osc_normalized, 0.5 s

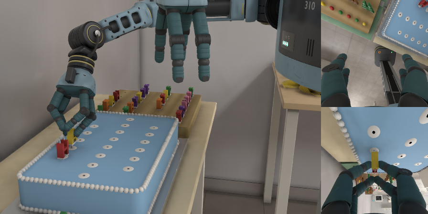R 632 -37 990, 24 54 -81, -92 40 0, 8, tips 18 -11 130, 19 13 131, -19 5 128, -19 -6 128. L 451 225 1185, 0 0 -100, 0 -100 0, 112, tips 19 66 131, 19 -66 131, -19 -66 131, -19 66 131. Base. Camera 603 815 1314, -19 -93 -31, -98 20 1

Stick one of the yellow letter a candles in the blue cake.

[0.004, -0.002, -0.027, 0.000, 0.000, 0.000, 0.77, -0.002, -0.117, 0.044, 0.000, 0.174, 0.080, 0.000, 0.109, 0.052, 0.000, -0.108, 0.051, 0.000, 0.000, 0.000, 0.000, 0.000, 0.000, -1.00, 0.000, 0.000, 0.000, 0.000, 0.000, 0.000, 0.000, 0.000, 0.000, 0.000, 0.000, 0.000, 0.000, 0.000, 0.000]
